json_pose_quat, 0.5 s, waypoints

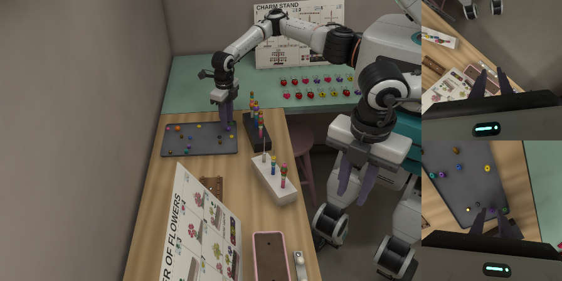R 248 -551 49, 0 0 -100, -99 -16 0, 33. L 520 20 298, 0 0 -100, 0 100 0, 30. Base. Camera 1020 138 864, -53 -54 -66, -66 75 -9
{"right": {"position": [0.248, -0.551, 0.049], "rotation": [0.001, -0.763, 0.647, -0.001], "gripper": 0.033}, "left": {"position": [0.520, 0.020, 0.298], "rotation": [0.000, -0.001, 1.000, 0.001], "gripper": 0.030}, "base": [0.000, 0.000, 0.000]}

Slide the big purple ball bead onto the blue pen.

{"right": {"position": [0.247, -0.550, 0.018], "rotation": [0.000, -0.762, 0.647, -0.001]}}
